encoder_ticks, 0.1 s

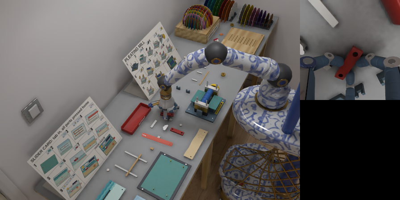R joints -34 57 -13 84 17 41 83, 544 228 4, 0 0 -100, 35 -94 0, 26, tips 0 -22 132, 17 11 132, -18 11 132. Torso joints 580. Base. Camera -43 1120 1290, 42 -54 -73, -84 -53 -9
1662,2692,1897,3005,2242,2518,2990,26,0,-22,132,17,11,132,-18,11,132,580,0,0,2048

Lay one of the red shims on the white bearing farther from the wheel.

1659,2667,1891,3014,2238,2535,2992,11,0,-18,131,16,8,131,-15,8,131,580,0,0,2048
